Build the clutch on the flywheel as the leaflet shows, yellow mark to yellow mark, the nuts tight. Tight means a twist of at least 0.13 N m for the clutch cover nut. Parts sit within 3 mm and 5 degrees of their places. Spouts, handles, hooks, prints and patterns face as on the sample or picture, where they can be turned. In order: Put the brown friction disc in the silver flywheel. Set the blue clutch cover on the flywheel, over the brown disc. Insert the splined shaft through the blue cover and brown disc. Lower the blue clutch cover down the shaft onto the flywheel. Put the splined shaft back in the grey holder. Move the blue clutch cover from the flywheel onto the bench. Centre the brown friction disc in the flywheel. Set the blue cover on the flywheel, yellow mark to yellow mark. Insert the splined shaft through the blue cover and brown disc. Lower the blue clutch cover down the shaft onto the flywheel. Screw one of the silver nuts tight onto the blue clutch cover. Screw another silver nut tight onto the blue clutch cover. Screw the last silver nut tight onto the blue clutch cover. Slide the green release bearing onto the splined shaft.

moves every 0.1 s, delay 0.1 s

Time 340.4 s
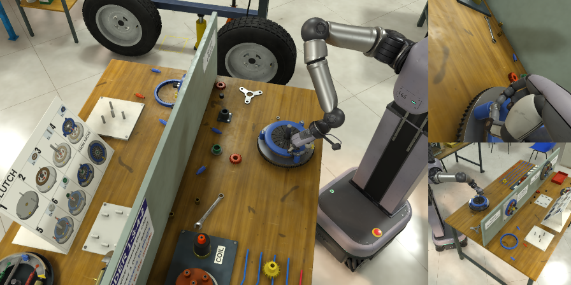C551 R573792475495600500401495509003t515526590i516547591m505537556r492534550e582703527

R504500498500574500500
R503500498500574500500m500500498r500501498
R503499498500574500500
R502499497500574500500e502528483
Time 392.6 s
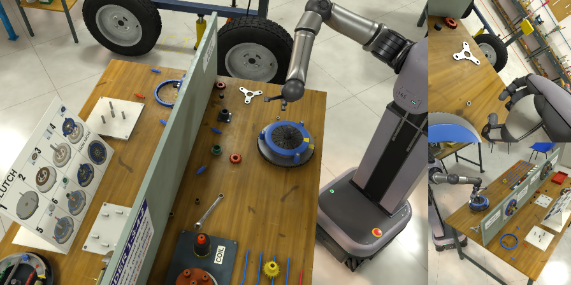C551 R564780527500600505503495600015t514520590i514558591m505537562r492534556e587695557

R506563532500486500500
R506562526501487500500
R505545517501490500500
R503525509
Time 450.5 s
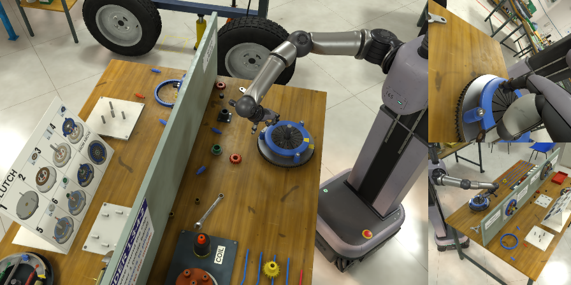C551 R545782501504600502584495555077t513494604i519584606m505584606r492534555e572714535

R487484496498482504500t500516501i501489500m500489500
R483482495498477505500t500512500m500489500
R480483495498475505500i500493499m500495500
R478485495498475505500t500504500i500496500m500495500
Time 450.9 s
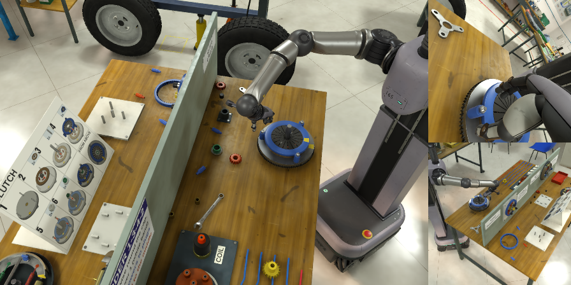C551 R539777500499600500568500573052t513508604i520573605m505572606r492534555e572711532

R476488495498475505500i500495500m500496500
R475491495498475506500t500504500i500499500m500498500
R475493494499475506500t500512499i500496500m500495499r500500499
R474495494500475506500t500503500i500498500m500498499r499500500
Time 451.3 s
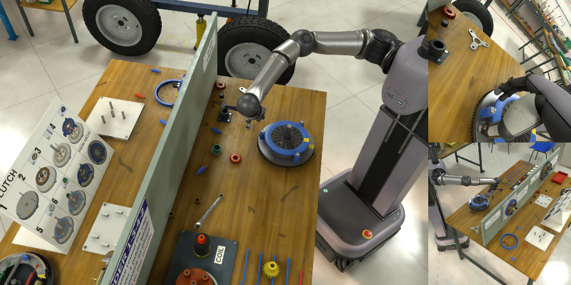C551 R532775499494600498549505587044t513513604i520570605m505569605r492534555e573709529

R474497494500475506500t500497500i500499500m500499500r500500501
R474499495500475507500r500500501
R474502495500475507500
R475504495501475507500
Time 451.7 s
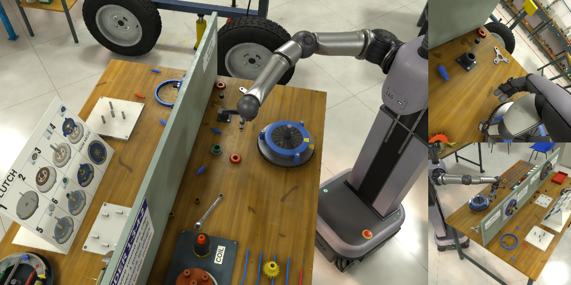C551 R523775497489599495523507597045t513511604i520569605m505568605r492534556e573708527

R475506495501475507500
R476508495502475507500
R476510496502475508500
R477513497502475508500
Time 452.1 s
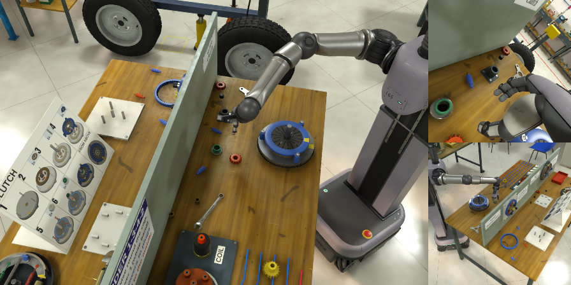C551 R514777495483598493495506600046t513510604i520569605m505568605r492534556e573709526

R479515497502476508500
R480516497502476508500
R482518497503476508500
R484520497504476508500
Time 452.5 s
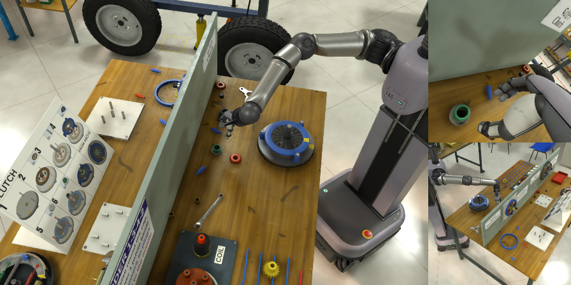C551 R507783494477597490468502595046t513510604i520569605m505568605r492534556e573711527

R485522497504476508500
R487523497504476508500
R490519498503480507500
R495512499502487505500
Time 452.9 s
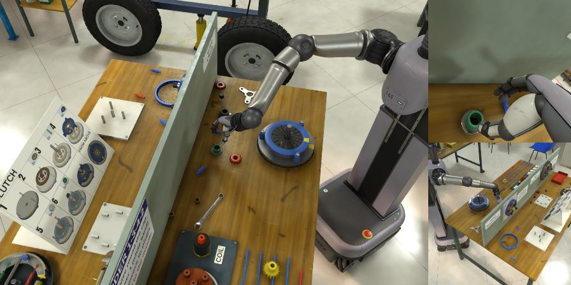C551 R502790493472595488445495583046t513510604i520569605m505568605r492534556e573713528

hold
hold
hold
hold
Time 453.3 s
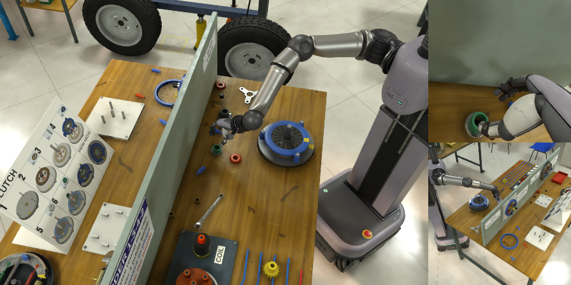C551 R501791493470595487441493580046t513510604i520569605m505568605r492534556e572714529

hold
hold
R501498501
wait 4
R501510499
R501520498500499500500
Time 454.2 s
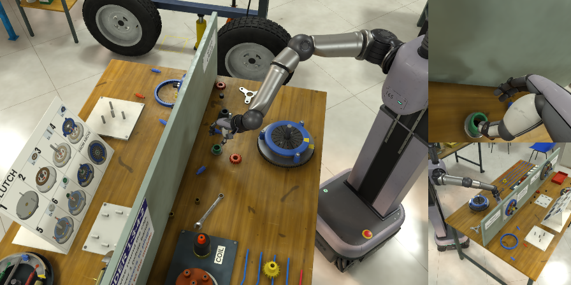C551 R501791494470595487441493580046t513510604i520569605m505568605r492534556e572714529

R501528498
R501527498
R501526499500500500500
R502523500
